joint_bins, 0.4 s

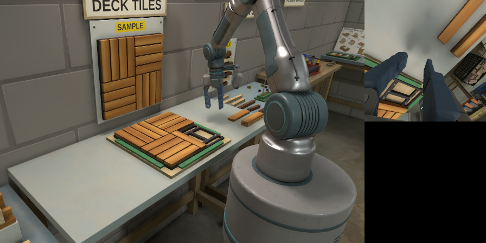R joints 31 36 102 -12 50 -136, 459 -298 92, -18 -7 -98, -90 -40 20, 41. Torso joints 196. Base. Camera -194 740 582, 58 -69 -43, -75 -66 5

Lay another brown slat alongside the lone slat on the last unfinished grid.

159 148 95 128 147 142 116 128 128 128 128
